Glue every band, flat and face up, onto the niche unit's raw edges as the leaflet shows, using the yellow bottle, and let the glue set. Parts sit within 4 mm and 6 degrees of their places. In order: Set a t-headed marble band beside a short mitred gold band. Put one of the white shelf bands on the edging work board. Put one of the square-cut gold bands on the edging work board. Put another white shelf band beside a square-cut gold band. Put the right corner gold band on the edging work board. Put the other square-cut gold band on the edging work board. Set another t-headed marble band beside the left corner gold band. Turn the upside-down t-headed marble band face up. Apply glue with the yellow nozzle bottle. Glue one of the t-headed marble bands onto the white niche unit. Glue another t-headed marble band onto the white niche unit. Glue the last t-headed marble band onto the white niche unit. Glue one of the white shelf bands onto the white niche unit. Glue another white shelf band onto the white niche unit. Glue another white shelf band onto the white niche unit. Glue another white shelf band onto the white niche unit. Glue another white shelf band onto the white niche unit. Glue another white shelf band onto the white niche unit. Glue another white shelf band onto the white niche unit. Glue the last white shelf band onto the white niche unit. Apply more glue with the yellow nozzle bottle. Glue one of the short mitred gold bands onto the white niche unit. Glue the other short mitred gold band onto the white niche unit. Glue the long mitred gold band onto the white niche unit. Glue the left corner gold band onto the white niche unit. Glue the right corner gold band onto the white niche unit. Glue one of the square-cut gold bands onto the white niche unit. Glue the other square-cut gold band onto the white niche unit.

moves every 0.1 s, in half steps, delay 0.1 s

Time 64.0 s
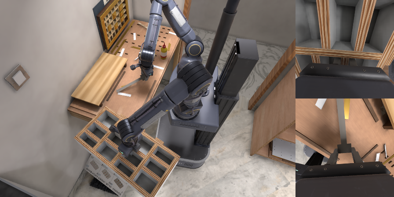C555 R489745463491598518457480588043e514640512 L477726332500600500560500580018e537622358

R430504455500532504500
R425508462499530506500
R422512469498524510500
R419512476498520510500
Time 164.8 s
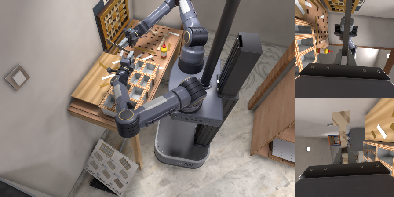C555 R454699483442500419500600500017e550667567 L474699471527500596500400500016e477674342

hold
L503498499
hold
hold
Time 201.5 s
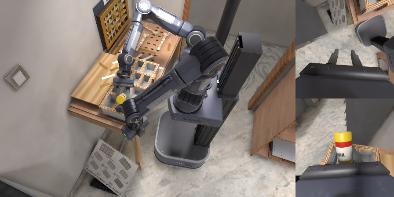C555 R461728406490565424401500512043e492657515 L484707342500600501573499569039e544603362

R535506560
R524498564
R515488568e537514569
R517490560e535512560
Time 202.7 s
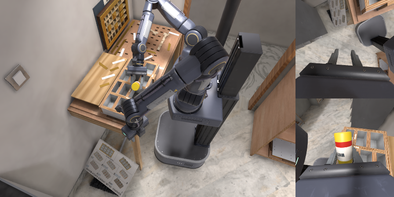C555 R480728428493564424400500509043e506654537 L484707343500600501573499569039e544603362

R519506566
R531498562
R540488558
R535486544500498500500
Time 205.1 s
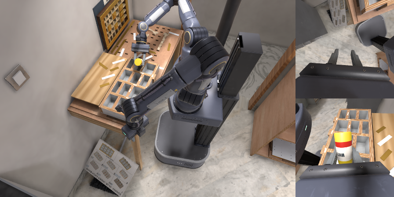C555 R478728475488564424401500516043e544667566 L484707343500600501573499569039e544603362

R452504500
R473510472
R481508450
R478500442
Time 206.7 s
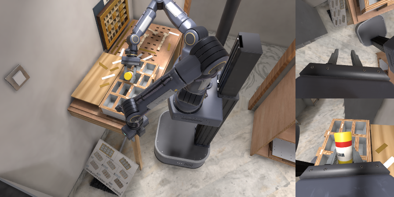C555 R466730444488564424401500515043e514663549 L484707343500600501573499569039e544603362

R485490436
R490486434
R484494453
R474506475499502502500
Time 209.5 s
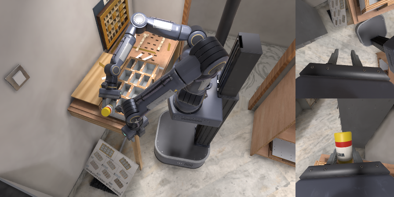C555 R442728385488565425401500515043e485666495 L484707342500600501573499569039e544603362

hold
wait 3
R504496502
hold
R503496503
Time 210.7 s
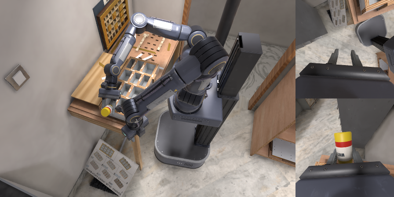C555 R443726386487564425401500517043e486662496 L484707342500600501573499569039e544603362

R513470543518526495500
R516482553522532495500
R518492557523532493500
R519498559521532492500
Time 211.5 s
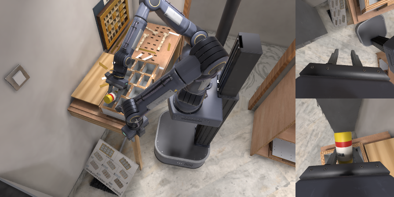C555 R449721407469584455417500556043e505626485 L484707343500600501573499569039e544603362

R523504556517532486500e530470483
R524504559516532485500
R524502559516532483500
R525502557515532482500
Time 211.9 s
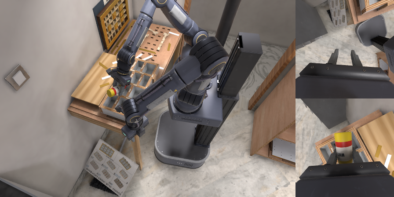C555 R453722419470592473433500574043e511620482 L484707343500600501573499569039e544603362

R526502554513532482500
R527502556513532482500
R527500556513532482500
R526502554511530481500
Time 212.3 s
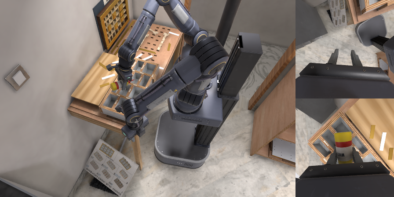C555 R458723429477596487450500586043e514618482 L484707343500600501573499569039e544603362

R525502555509532480500
R525500555507532479500
R528500554505532478500
R529500553504532477500
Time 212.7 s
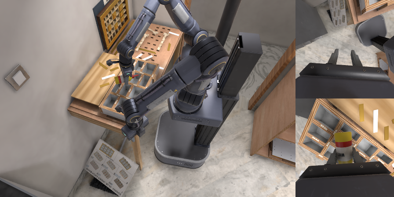C555 R464724442492600498474500597043e515617484 L484707343500600501573499569039e544603362

R529500553504532477500
R528500550503532479500
R530500551501532478500
R532500550499532478500
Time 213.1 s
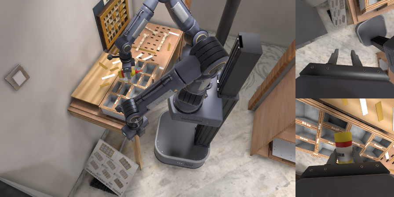C555 R470724452508600500498500600043e515617489 L484707342500600501573499569039e544603362

R533500548499532478500
R534500546497532477500
R535498544496530479500
R536498542495530478500
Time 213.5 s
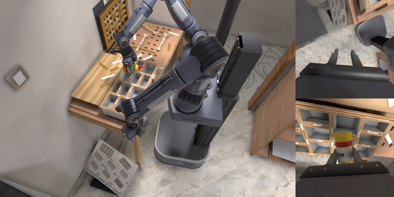C555 R475725461522597496518500598043e515617494 L484707343500600501573499569039e544603362

R535498540494530480500
R522498525497518488500
R509498509499506497500
hold
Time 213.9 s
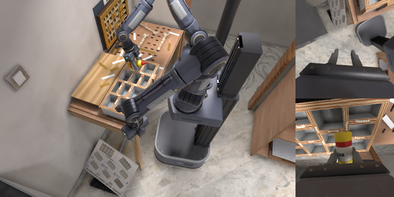C555 R481725468533593487537500593043e516618500 L484707343500600501573499569039e544603362

R502498501500500500500
hold
hold
R517498516497514492500
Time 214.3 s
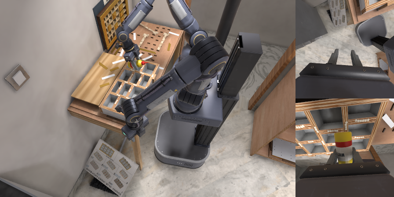C555 R482725468533593487537500593043e516618500 L484707343500600501573499569039e544603362

R533498530492526483500
R540498538489532482500
R538498537489532482500
R538496537487532481500
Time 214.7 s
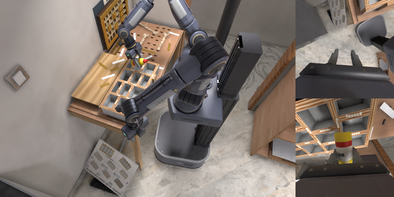C555 R488725474539588475553500584043e518618508 L484707343500600501573499569039e544603362

R538496537486532483500
R538498537485532484500
R536496536485532484500
R536496536483532484500
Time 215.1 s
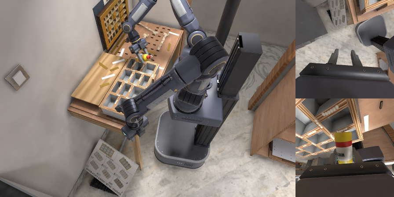C555 R495724482542579456572501569043e522619517 L484707343500600501573499569039e544603362

R535496534482532485500
R535498535482532487500
R535496535482532487500
R533496535481532489500
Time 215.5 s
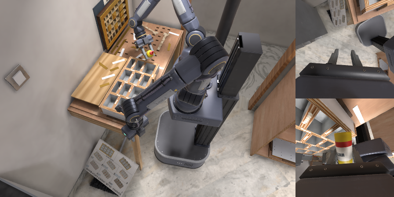C555 R502724489537568437586500550043e527620525 L484707343500600501573499569039e544603362

R532496536480532491500
R532496536479532493500
R530496536479530493500
R530496536478530495500
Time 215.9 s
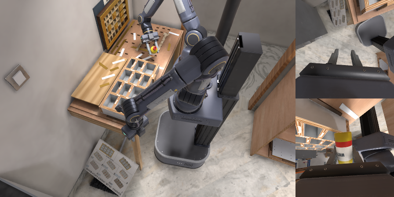C555 R509723496524555420596500529043e532623533 L484707343500600501573499569039e544603362

R532496536478532495500
R531494538477532496500
R529494537477532498500
R528498539478532499500
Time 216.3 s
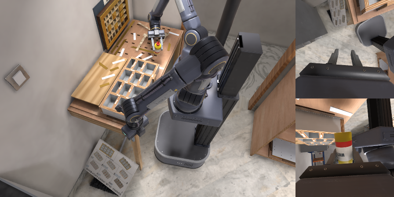C555 R514722503508543410600500509043e536626539 L484707343500600501573499569039e544603362

R528502539479532502500
R527508537479532504500
R524516535477532503500
R519526531476532505500
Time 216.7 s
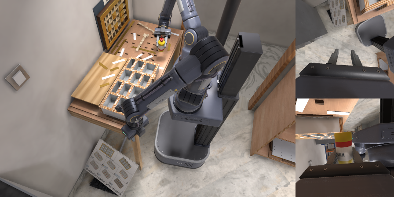C555 R520723512485528405599501485043e541632548 L484707343500600501573499569039e544603362

R515536524480530506500
R512554517487520505500
R508568510493512501500
R505566504497504501500
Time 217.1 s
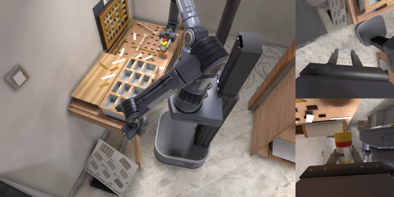C555 R523731517465513407594500465043e544646559 L484707343500600501573499569039e544603362

R502550501
R501526498
hold
hold
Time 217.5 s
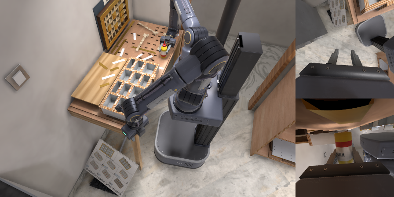C555 R523742518463512408593500463043e543658563 L484707343500600501573499569039e544603362

hold
R503498499
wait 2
R502498496
hold
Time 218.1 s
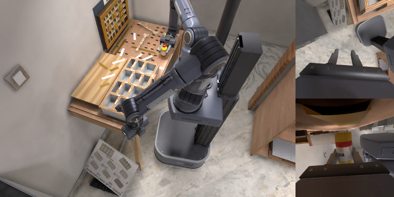C555 R523742518463512408593500463043e543658563 L484707343500600501573499569039e544603362

hold
hold
R502504501
R502510501
R503510499
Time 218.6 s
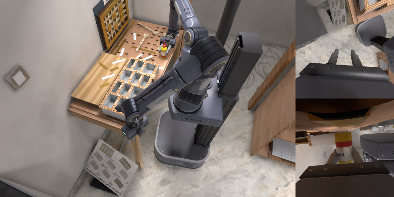C555 R523743518464512408593500463043e543659563 L484707343500600501573499569039e544603362

R501506498500502500529
R501502498
R503500499500500500500
R503500499
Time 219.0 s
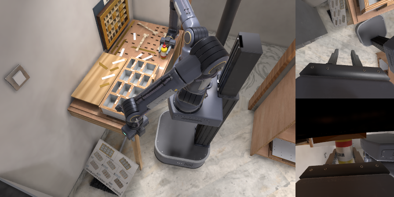C555 R523744518463512408593500462055e543660564 L484707343500600501573499569039e544603362

hold
hold
R502498501
R507494514
R515486531
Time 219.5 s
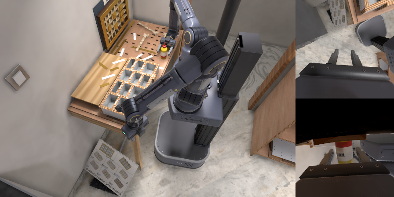C555 R523744518463512408593500463072e543660564 L484707343500600501573499569039e544603362

R520476544
R521468547
R519464541
R515464531
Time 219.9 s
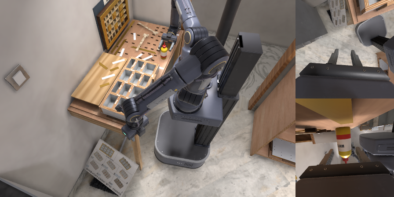C555 R527739527463512408593500463072e546655563 L484707343500600501573499569039e544603362

R508474517
hold
hold
hold
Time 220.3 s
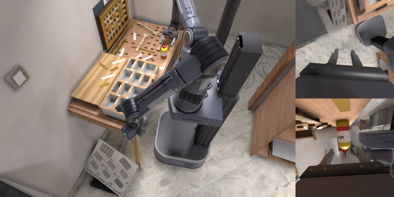C555 R528735530463512408593500463072e547653563 L484707343500600501573499569039e544603362

hold
hold
R501500498
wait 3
R499480508504496500500
R495462520510492498460
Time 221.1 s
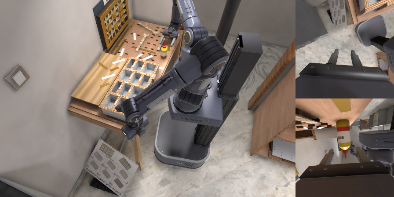C555 R528735530463512408593500463072e547653563 L484707343500600501573499569039e544603362

R490464533520486496460
R487478544528480495460
R482488553533478495500
R483496558532478497500
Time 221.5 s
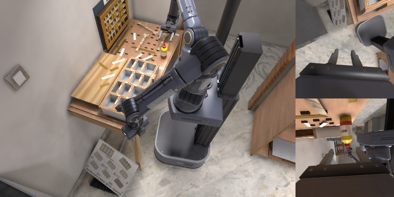C555 R526729539475528407597502474072e545642557 L484707343500600501573499569039e544603362

R483502556531478499463
R483506558531476499500
R481506557532476501500
R481506557531478503500
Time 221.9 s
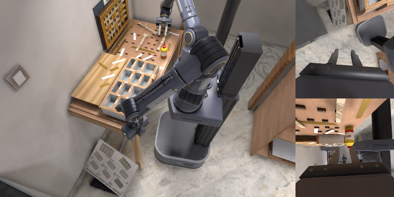C555 R522729550489547412599504490031e541641554 L484707343500600501573499569039e544603362

R482504560533478504500
R482504560532478506500
R479506561532476508500
R479506561529476509500
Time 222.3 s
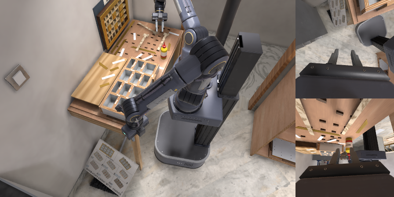C555 R518731563501566425599507508031e538640552 L484707343500600501573499569039e544603362

R478504563531476510500
R478504563532478512500
R477504560531478514500
R476502564531476514500
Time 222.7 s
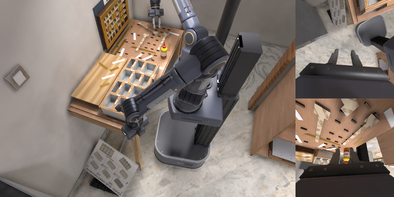C555 R512732578507583444595511528031e535640551 L484707343500600501573499569039e544603362

R476502562528476515500
R476502562528478517500
R476504562527478519500
R474504563526476520500
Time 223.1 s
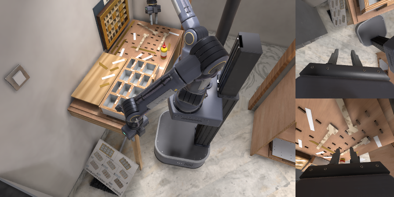C555 R507733591505593463587513547031e534640551 L484707343500600501573499569039e544603362

R473510560526476520500
R474518556525478522500
R477530551522478523500
R480538544521478522500
